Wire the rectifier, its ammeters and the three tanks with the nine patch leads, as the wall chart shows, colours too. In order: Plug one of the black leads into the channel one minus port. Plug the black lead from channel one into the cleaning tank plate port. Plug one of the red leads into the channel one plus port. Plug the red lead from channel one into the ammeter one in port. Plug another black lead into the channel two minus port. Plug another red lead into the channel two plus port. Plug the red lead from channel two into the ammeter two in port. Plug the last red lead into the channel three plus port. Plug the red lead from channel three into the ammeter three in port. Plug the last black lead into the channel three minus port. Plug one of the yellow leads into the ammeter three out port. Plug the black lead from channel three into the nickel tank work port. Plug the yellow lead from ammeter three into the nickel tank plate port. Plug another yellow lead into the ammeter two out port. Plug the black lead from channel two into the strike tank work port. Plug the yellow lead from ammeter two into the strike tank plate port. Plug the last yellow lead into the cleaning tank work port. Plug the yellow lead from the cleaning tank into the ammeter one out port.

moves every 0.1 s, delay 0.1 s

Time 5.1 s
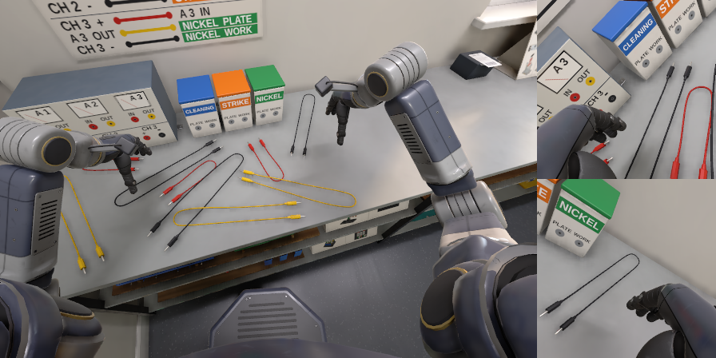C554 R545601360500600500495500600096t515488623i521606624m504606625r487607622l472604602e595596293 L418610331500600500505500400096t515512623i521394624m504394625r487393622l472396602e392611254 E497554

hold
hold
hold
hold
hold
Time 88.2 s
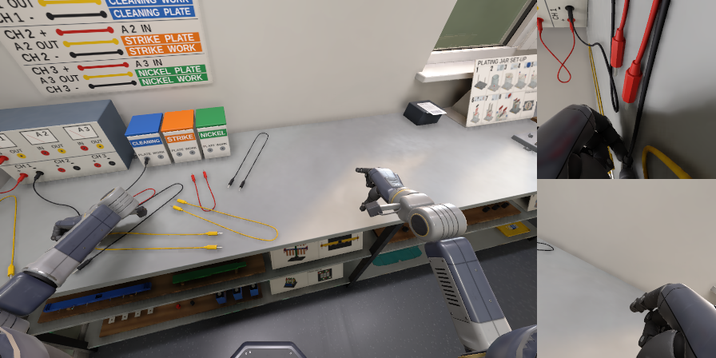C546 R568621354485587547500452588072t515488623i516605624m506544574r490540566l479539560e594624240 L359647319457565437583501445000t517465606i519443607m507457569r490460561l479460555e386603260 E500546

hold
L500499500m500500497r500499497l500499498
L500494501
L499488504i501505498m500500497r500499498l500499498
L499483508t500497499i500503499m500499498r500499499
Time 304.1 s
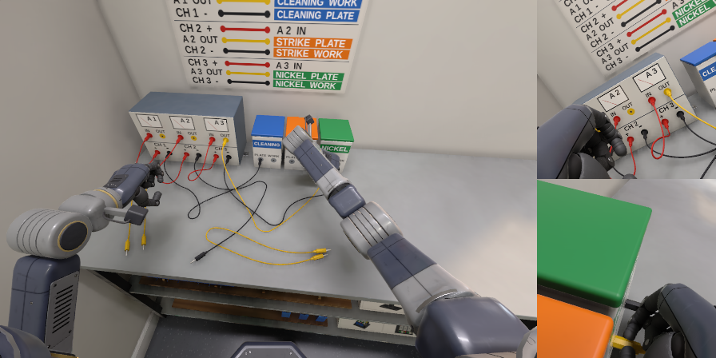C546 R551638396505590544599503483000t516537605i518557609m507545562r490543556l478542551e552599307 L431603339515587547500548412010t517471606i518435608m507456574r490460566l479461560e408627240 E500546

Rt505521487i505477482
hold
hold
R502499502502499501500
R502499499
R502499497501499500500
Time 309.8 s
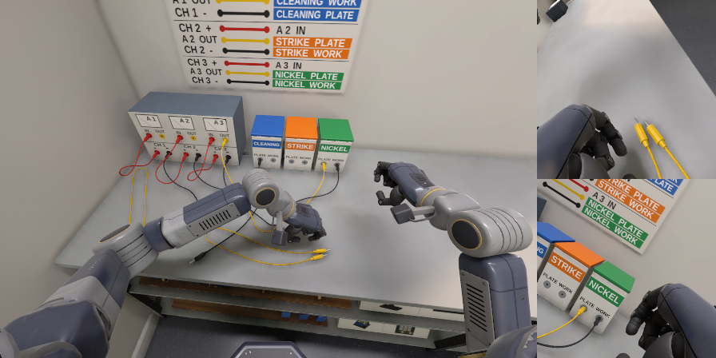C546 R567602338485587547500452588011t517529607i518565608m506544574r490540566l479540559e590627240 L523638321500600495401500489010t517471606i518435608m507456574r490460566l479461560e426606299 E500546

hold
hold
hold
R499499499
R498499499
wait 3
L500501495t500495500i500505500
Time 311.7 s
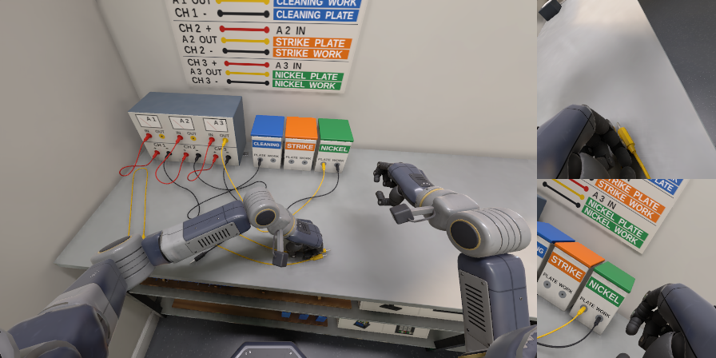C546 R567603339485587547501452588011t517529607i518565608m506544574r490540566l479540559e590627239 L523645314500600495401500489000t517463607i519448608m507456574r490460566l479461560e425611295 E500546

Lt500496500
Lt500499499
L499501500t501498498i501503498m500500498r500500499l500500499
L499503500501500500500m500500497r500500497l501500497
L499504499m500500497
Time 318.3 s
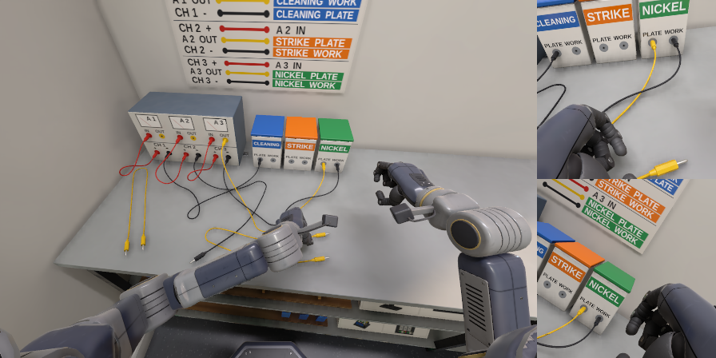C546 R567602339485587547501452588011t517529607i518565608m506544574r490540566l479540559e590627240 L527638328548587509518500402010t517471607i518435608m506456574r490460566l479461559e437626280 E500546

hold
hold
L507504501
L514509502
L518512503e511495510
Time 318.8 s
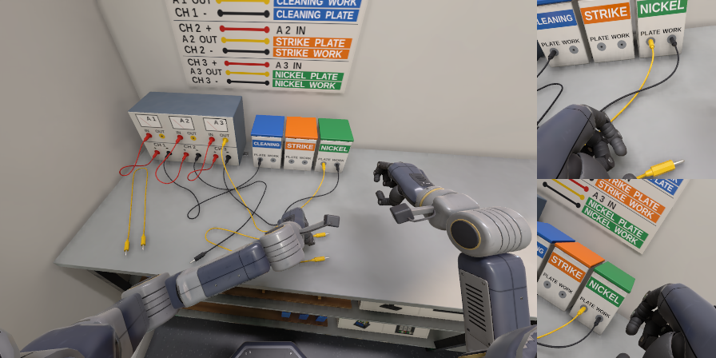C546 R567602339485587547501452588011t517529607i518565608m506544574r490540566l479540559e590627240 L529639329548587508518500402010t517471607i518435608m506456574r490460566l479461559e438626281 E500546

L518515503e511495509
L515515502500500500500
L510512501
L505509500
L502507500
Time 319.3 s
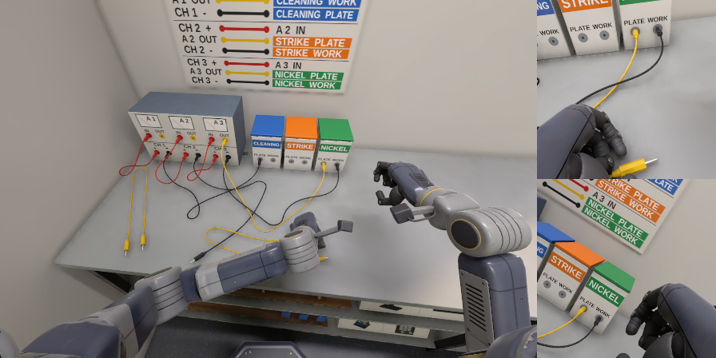C546 R567602339485587547501452588011t517529607i518565608m506544574r490540566l479540559e590627240 L537647330548588508518500402010t517471607i518435608m506456574r490460566l479461559e443625284 E500546

L501504500
L499502499
L499502499t500501500
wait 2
Lt500496501i500504501
hold
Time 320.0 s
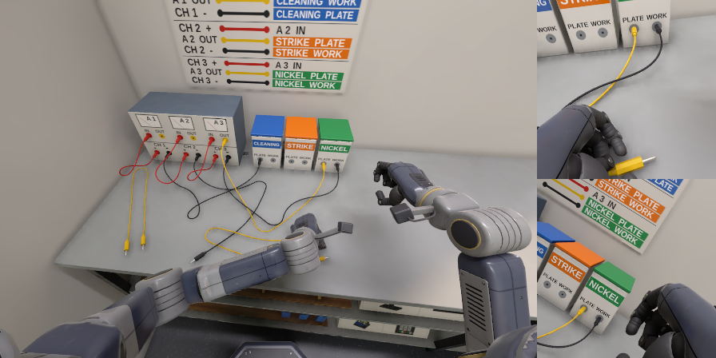C546 R567602339485587547501452588011t517529607i518565608m506544574r490540566l479540559e590627240 L537648331548587509518500402010t518471606i518435607m506456574r490460566l479461559e443625283 E500546

Li500504501
Lt499497500i500505500
Li500505500
Lt499498500i500505500
Lt499498500i500505500
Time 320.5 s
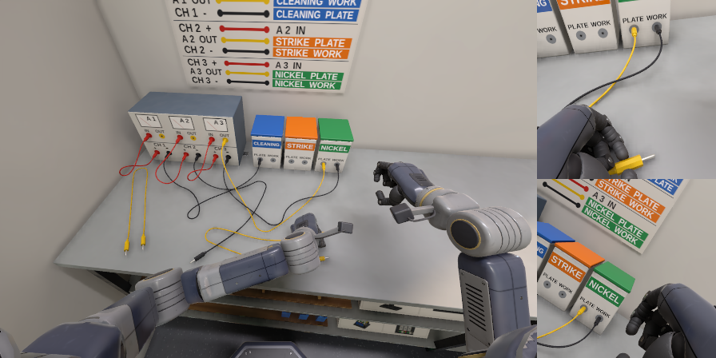C546 R567602339485587547501452588011t517529607i518565608m506544574r490540566l479540559e590627240 L537648331548587509518500402002t518466606i518441608m506456574r490460566l479461559e443625283 E500546

Lt499501499i500501499r500500499
Lt500498498i501503498m500500498r500500498l500500499
Lt500496497i501504497m500500497r500500497l501500497
Lm500500497r500500497
Lt500495498i500505498m500500497r500500497
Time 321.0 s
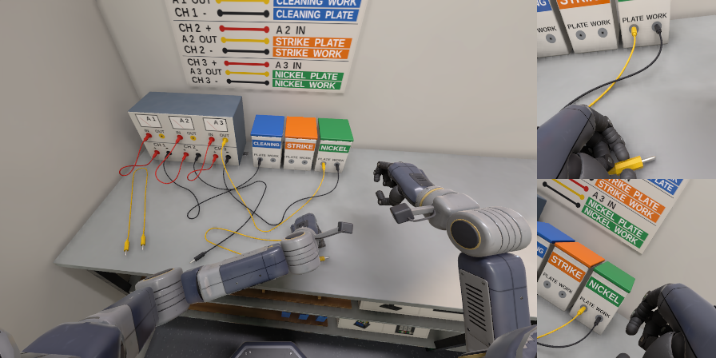C546 R567602339485587547501452588011t517529607i518565608m506544574r490540566l479540559e590627240 L537648331548587509518500402000t518465605i519443607m506456572r490460564l479461557e443625283 E500546

Lm500500497r500500497l501499498
Lm500500497r500500497l501499498
Li501505498m500500497l500500498
L498498499m500500497r500499497l500500498
L496493500
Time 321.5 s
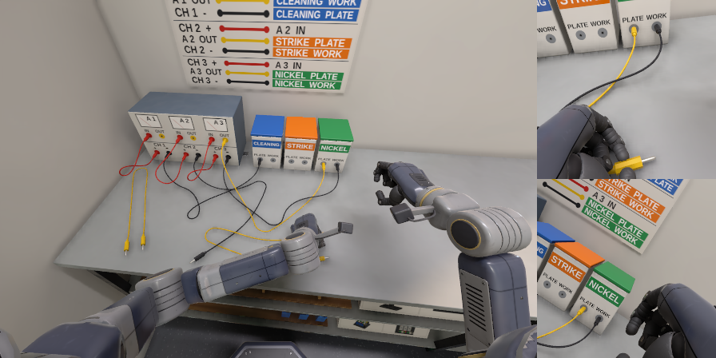C546 R567602339485587547501452588011t517529607i518565608m506544574r490540566l479540559e590627240 L537648331548587509518500402000t518465605i519444607m506456568r490460561l479460554e443625283 E500546

L493486502t501496499i501504498m500500497r500499497l500499498
L490482502t500498500i500503499r500499498
L485478503500499500500t500499500i500502500m500499499l500499499
L480474504r500499501l500500501e491494506
L476470506500498500500m500500502e489493507
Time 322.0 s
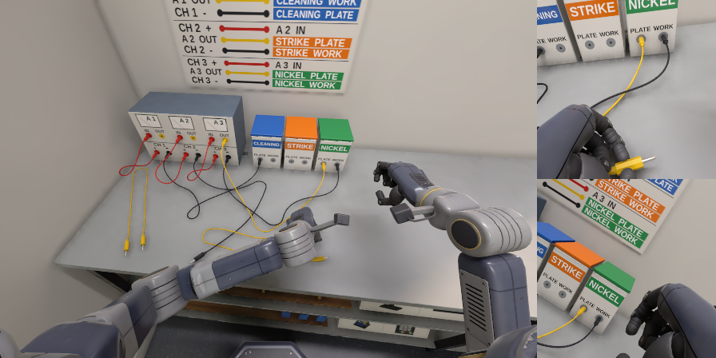C546 R567602339485587547501452588011t517529607i518565608m506544574r490540566l479540559e590627240 L533641332548587509519500402001t518466606i519443608m506456564r490458557l479459552e441624284 E500546

L472467507500496500500r500500502e490493507
L467464508500495501500t501497499i501504498e490492508
L462459510500495501500t501496499e489490511
L460457510500494500500t501495498i501505498m500500499r500500499e488487513
L459457510500493500500m500499498r500499498l500499499e488485515
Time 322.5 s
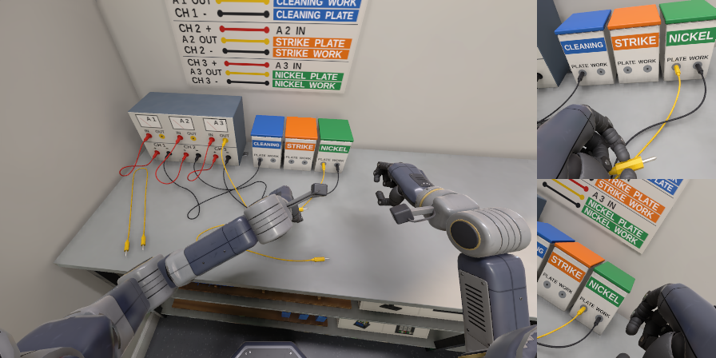C546 R567603339485587547501452588011t517529607i518565608m506544574r490540566l479540559e590627240 L516622337546588512526500403001t518466606i519444608m506456566r490458559l478460553e435620288 E500546

L457459510499494500500t501494497i501505497e487484514
L455461508499495500500i501506497m500499498r499499498l500499498e485484511
L452468502500495501500t501493497e481489503
L447479494500494501500e476497493
L444491487500494500500m500500499r500500499e473507481
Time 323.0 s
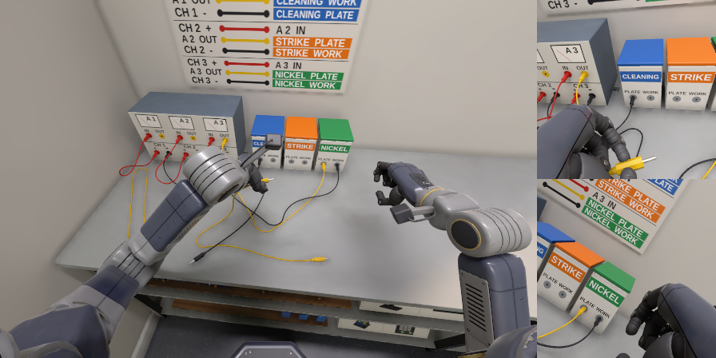C546 R567603339485587547500452588011t517529607i518565608m506544574r490540566l479540559e590627239 L492601341545588517536500407001t518465606i519444608m506455564r490457557l478458551e427613294 E500546

L443502482500494500500e474516470
L443510485499492500500e478520462
L444513494499490500500e484519460
L445514505500488501500e489515465
L447514517500485501500e493510476
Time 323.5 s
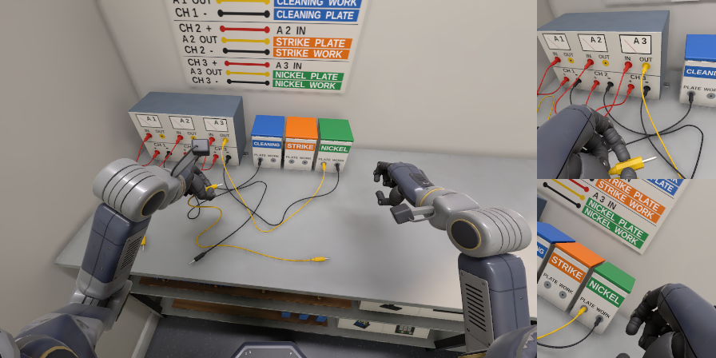C546 R567602339485587547500452588011t517529607i518565608m506544574r490540566l479540559e590627240 L461602336542588523550499413000t518465606i519444608m506455563r490457556l478458551e414621277 E500546

L453514529499482500500e496503490
L460513539499480500500e497496504
L468512546500478501500e499490516
L475512551500476501500e502486526
L482511554500475500500e506481534
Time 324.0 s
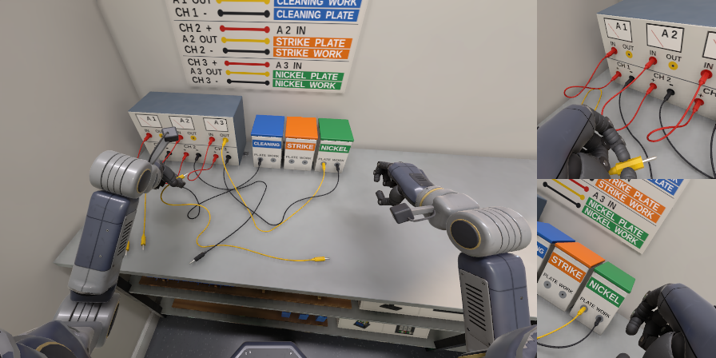C546 R567602339485587547500452588011t517529607i518565608m506544574r490540566l479540559e590627240 L436610354532588534576498435000t518465606i519444608m506455563r490457556l478458551e412621273 E500546

L487510556500474500500e511477540
L493509555500475501500e517474542
L497507551501477501500e521472541
L500505545501481500500e523472536
L502504537501485500500e523474530
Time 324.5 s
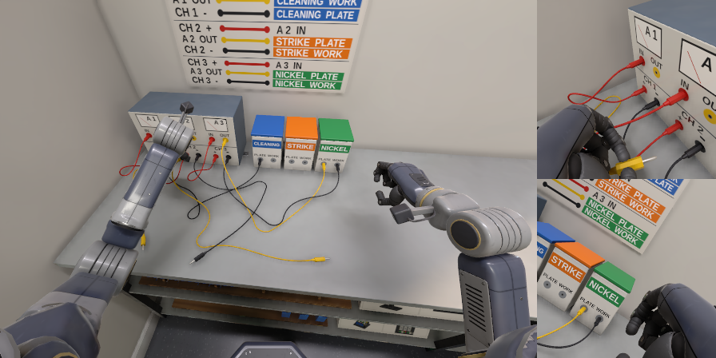C546 R567602339485587547500452588011t517529607i518565608m506544574r490540566l479540559e590627239 L428616384513589543597497476000t518465606i519444608m506455563r490457556l478458551e418609293 E500546

L504502529501489500500
L504501523501493500500
L503500518501496500500
L502499513
L502499508t501495498
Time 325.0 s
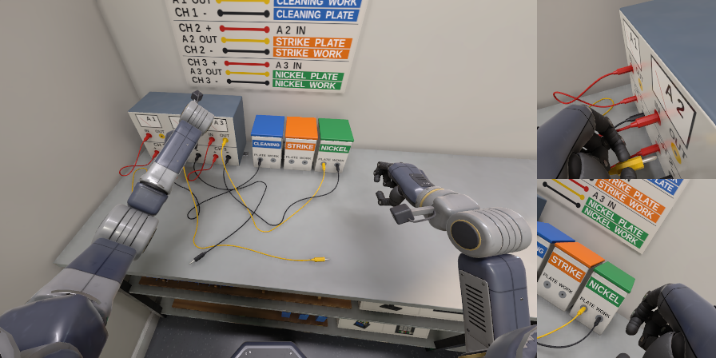C546 R567602338485587547501452588011t517529607i518565608m506544574r490540566l479540559e590627239 L428618400505589545600497495000t518465606i519444608m506455563r490457556l478458551e428597305 E500546

Lt501497499i501504498
Lt500498499i500503498m500500502r500500501l501500501
Lm500501503r500501502l501501502
hold
Lt501497499m500501502r500501502
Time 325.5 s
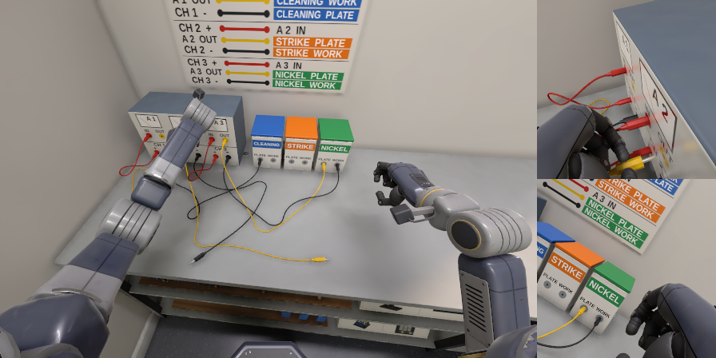C546 R567602338485587547500452588011t517529607i518565608m506544574r490540566l479540559e590627239 L429618402505589545600497495001t518466607i519444608m506455564r490458557l478459552e429596306 E500546

hold
L501500501500501500500
L501500503500502500500
L501500503
L500499502
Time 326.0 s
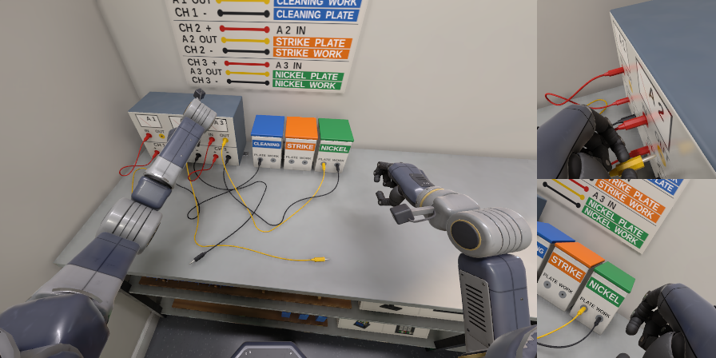C546 R567602338485587547500452588011t517529607i518565608m506544574r490540566l479540559e590627239 L429618403506589545600497494001t519466607i519444608m506456566r490459559l479459553e430595307 E500546

L500499502
L500499502
L500499501
L499499501
hold
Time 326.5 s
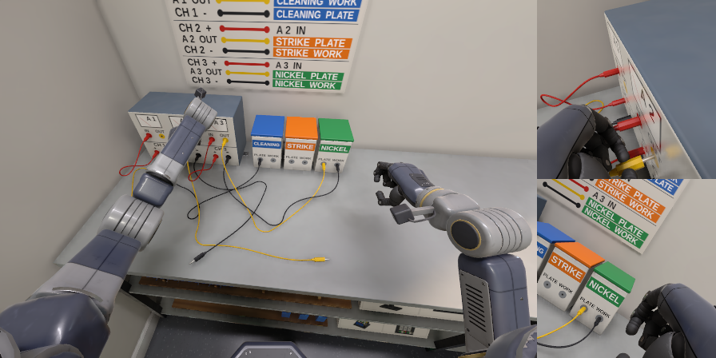C546 R567602338485587547500452588011t517529607i518565608m506544574r490540566l479540559e590627239 L429618405506589545600497493001t519466607i519444608m506456566r490458559l479459553e431594307 E500546

L500499499
hold
hold
L500499500500500499500t500495498i501504498m500500501r500500501l500500501
L500499501499500499500t500492496i501507496
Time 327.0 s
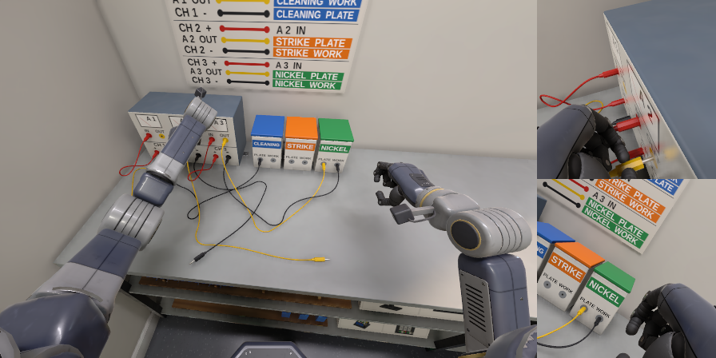C546 R567602338485587547500452588011t517529607i518565608m506544574r490540566l479540559e590627239 L429618405506589545600497493000t519466607i519444608m506456566r490458559l479459553e431594308 E500546

L500499502t501488494i502510494m500499499r500499499l500499500
L500499502t501487493i502512493m500499498r500499498l500499498
L500498503t502485492i503514492r500499497
L500498503t502483490i503516489m500499498
L502498503t504481489i502519486l500500499
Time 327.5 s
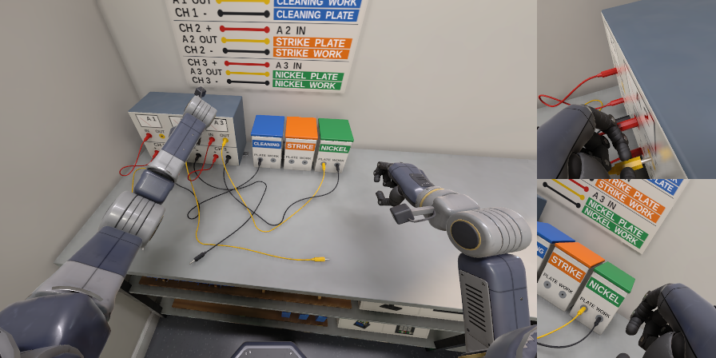C546 R567602339485587547500452588011t517529607i518565608m506544574r490540566l479540559e590627240 L429619406506590544600496494000t517464606i521444609m506455565r490458558l478459552e432592309 E500546

L501499503t505479487i504520485r500499499
L500499504t505478485i505521483m500500499
hold
L500498503t505478485
L500498504
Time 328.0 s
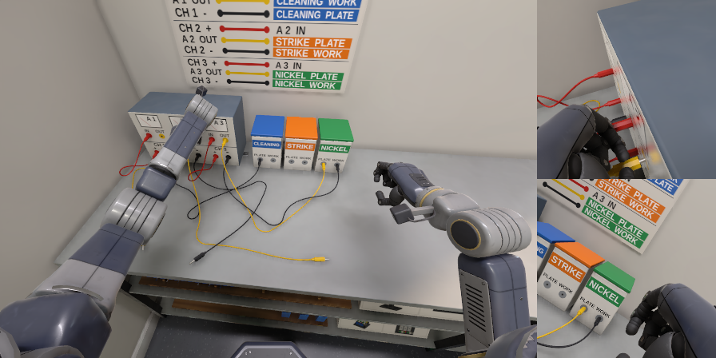C546 R567602339485587547500452588011t517529607i518565608m506544574r490540566l479540559e590627240 L430618407506590544600496493000t517464606i518444608m506455563r490457556l478459551e433591309 E500546

L500498504
R499500500 L500498505
L500499506
L500499506
L500499506
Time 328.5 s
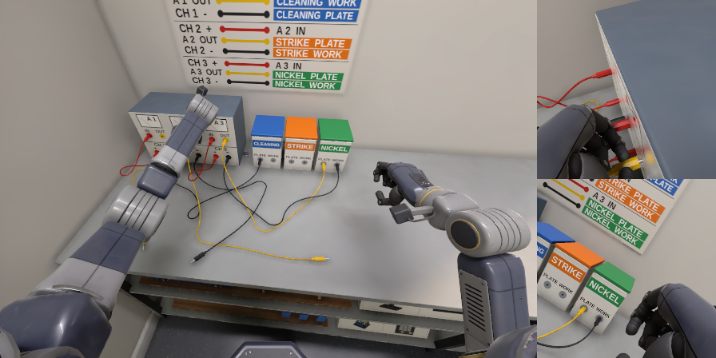C546 R567602339485587547500452588011t517529607i518565608m506544574r490540566l479540559e590627240 L430619409506590544600496493000t516464606i518444609m506455563r490457556l478459551e434590311 E500546

L500499507
hold
hold
hold
L500498500501500500500
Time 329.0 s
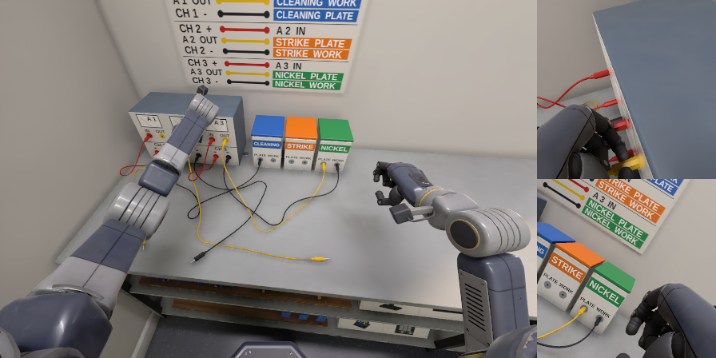C546 R567602339485587547500452588011t517529607i518565608m506544574r490540566l479540559e590627240 L430619410506590544600496493000t516463606i518444608m506455563r490457556l478459551e435589311 E500546

L499498498502500500500
L499499496
L499499495
L499498495t505480487i505520484r500500499
Li505521484
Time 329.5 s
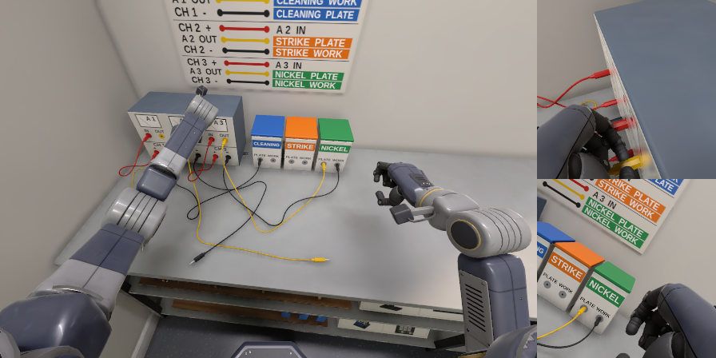C546 R567603338485587547500452588011t517529607i518565608m506544574r490540566l479540559e590627239 L430619408507589545600496493000t518464606i519444609m506455563r490457556l478459551e433591309 E500546

Lt504478486i505521483
hold
L500499498
hold
hold
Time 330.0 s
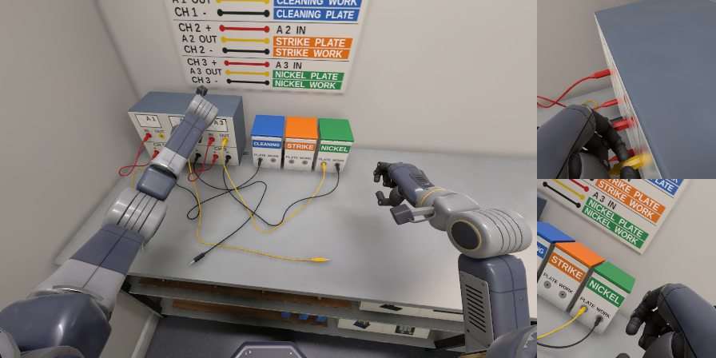C546 R567602338485587547500452588011t517529607i518565608m506544574r490540566l479540559e590627239 L430619408506589545600496493000t518463606i519444609m506455563r490457556l478459551e433591309 E500546

hold
L500499499
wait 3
Lt504479486
Lt502490494i502511493
Lt500501500i500501500
Lt500502500i500498500
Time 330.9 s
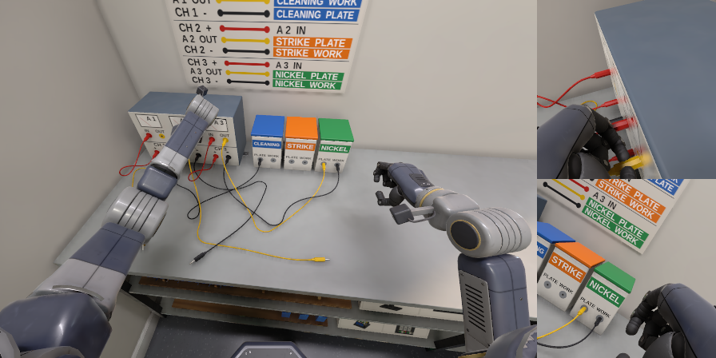C546 R567602338485587547500452588011t517529607i518565608m506544574r490540566l479540559e590627239 L430619409506589545600496493000t518464606i518444609m506455563r490457556l478459551e434591309 E500546

Lt500503500i500497500
Lt500504501i499496499
Lt500506501i499494499m500501503r500502502l501501502
Lt500503500i499494499m500501506r500501504l501502503
L499499498i500497500r500502507l501502505
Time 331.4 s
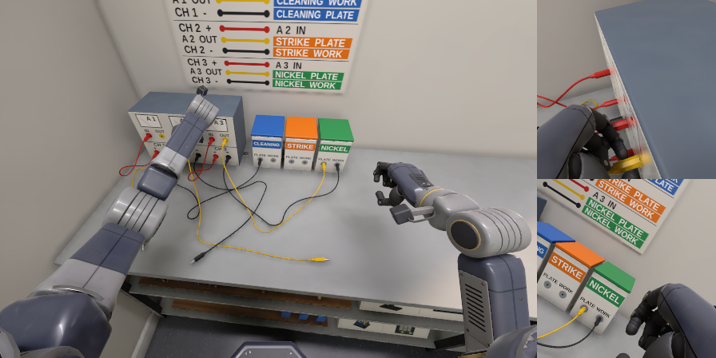C546 R567602338485587547500452588011t517529607i518565608m506544574r490540566l479540559e590627239 L430619409506589545600496493008t518470607i518437608m506456566r490458558l478460553e433591309 E500546

Lm500500506
Lt500499500i500501500m500500506r500500504
Lr500500502l500500502
Lr500500502
Lt500501500i500499500m500500501l500500502
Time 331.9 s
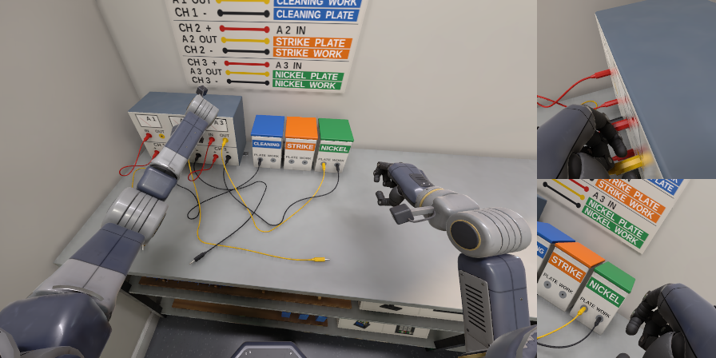C546 R567602338485587547500452588011t517529607i518565608m506544574r490540566l479540559e590627239 L430618408506589545600496493008t518469607i518436608m506456573r490459564l478461557e433591309 E500546

R494501498500499500500 L499495494t500502500r500500502
R484505497499497501500 L498488486r500501501l501500502
R472509495496493502500 L496483477499503502500r500501501
R461512493493489503500 L496480469498508503500
R453514492491486504500e504497513 L496480463498515505500
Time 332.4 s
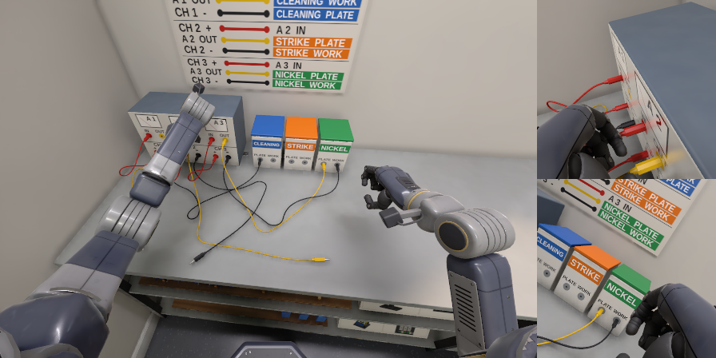C546 R557606337479588542495456590011t517529607i518565608m506544574r490540566l479540559e588628240 L429613401506589544599498490010t518471607i518435608m506456574r490460566l479461559e429594307 E500546

R449516491490484505500e506496517 L496483460497522509500
R447517491489483505500e506495522 L497487459497526511500
R446517491488483504500e505493527 L498491461498527511500
R446517491488483503500e503492530 L498494463499528512500
R446517491488484503500e499493532 L499495464500528512500
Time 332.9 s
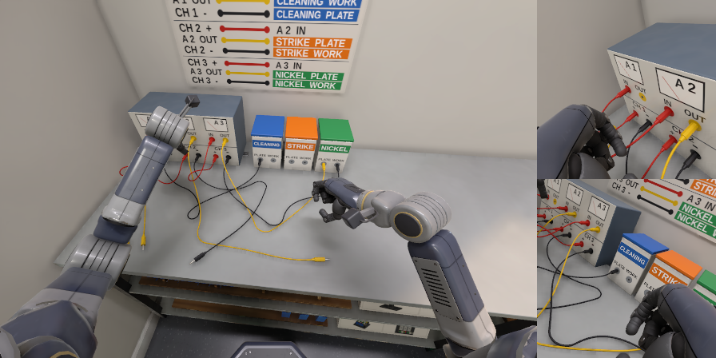C546 R528615332463592513469474591011t517529607i518565608m506544574r490540566l479540559e591626251 L428606380508592538584514448010t518471607i518435608m506456574r490460566l479461560e414607293 E500546

R447517491489485503500e495494533 L500495465501527511500e479517464
R447516491490487502500e491494534 L500496465503526510500e482517461
R446516491491489501500e487494534 L500497465504526510500e487519457
R446516490492490501500e482495532 L501497464505526510500e492519454
R446516491493491501500e478496530 L502496463506525508500e497518454
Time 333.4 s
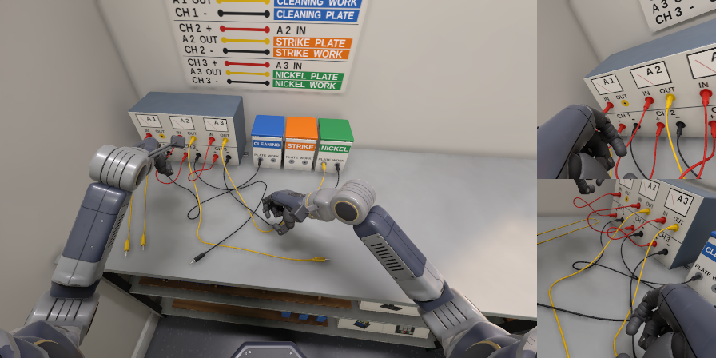C546 R497625326461591484446491584011t517529607i518565608m506544574r490540566l479540559e587622270 L427604360507592539543533416010t518471607i518435608m506456574r490460566l479461560e404617271 E500546

R446516491494493501500e475496528 L503494463507524507500e502517455
R448516491496495501500e473496525 L505493465507521506500e506514460
R451516491497496501500e472496521 L506495468506517505500
R457514493498497500500 L506499475504513503500
R464512494499498500500 L505505483502508501500
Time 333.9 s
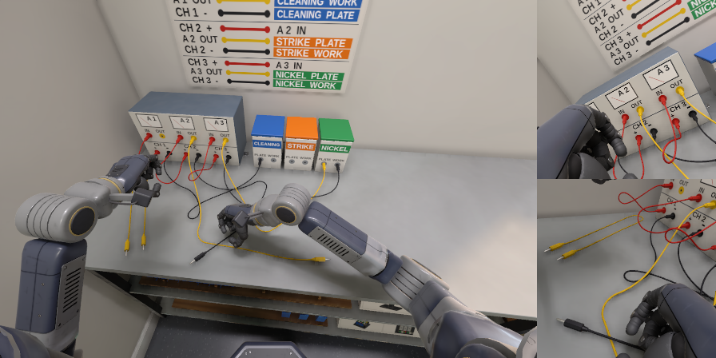C546 R469634321463588470436499577011t517529607i518565608m506544574r490540566l479540559e573619286 L430601342513587547504547412010t518471607i518435608m506456574r490460566l479461560e406626248 E500546

R472510496 L503505491
R481507497500500501500 L502502496500501500500
R489503498
hold
hold
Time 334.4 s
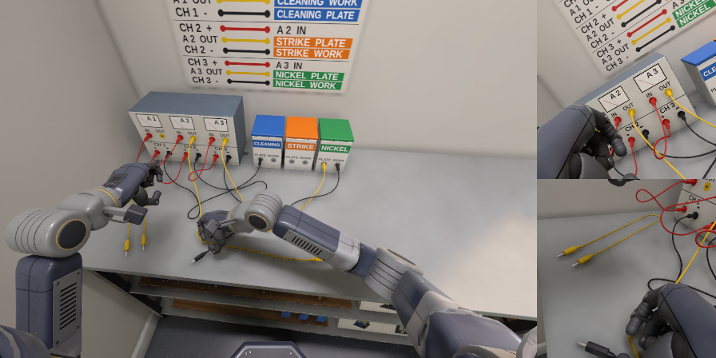C546 R457638319464588468435501576011t517529607i518565608m506544574r490540566l479540559e564618290 L431602339515587548500548412010t518471607i518435608m506456574r490460566l479461560e411629242 E500546

hold
R501500499
hold
hold
R502500499 L502499499
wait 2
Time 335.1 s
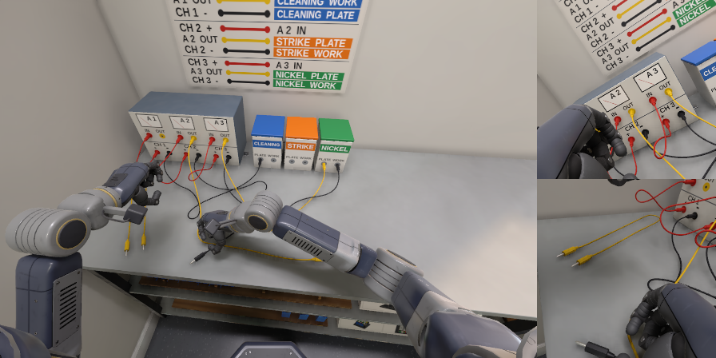C546 R457639319464588469435500576011t517529607i518565608m506544574r490540566l479540559e564618290 L431602339515587547500548412010t518471607i518435608m506456574r490460566l479461560e411629242 E500546

hold
R497503496
R493508492
R490512490
R490514490
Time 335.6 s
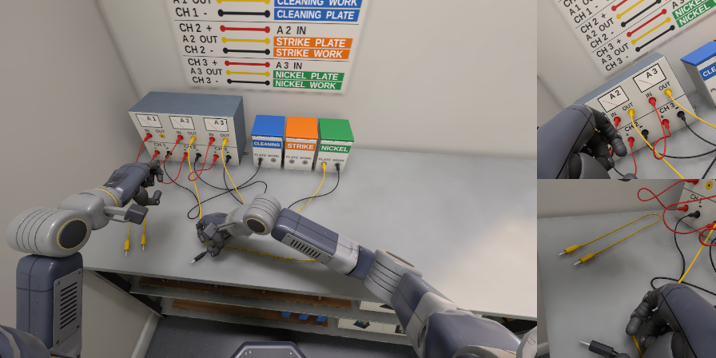C546 R455640317464588469435500576011t517529607i518565608m506544574r490540566l479540559e563619289 L431602339515587547500548412010t518471607i518435608m506456574r490460566l479461560e411629242 E500546

R492513492500500501500
R495512494e498503497
R497509496
R499506498
R500504498
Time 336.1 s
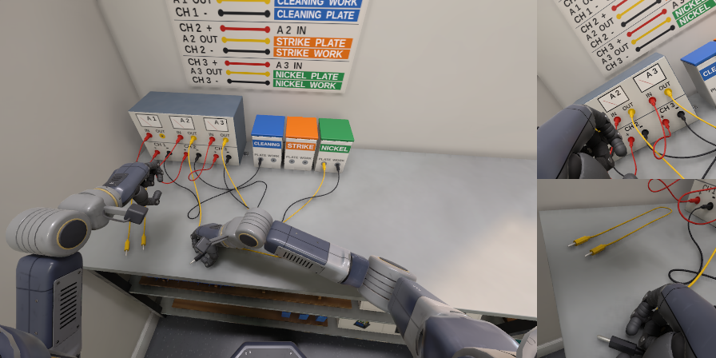C546 R451647314463587468435500576011t517529607i518565608m506544574r490540566l479540559e561621287 L431602339515587547500548412010t518471607i518435608m506456574r490460566l479461560e411629242 E500546

hold
R501502499
Ri499500499 L501500499
hold
hold
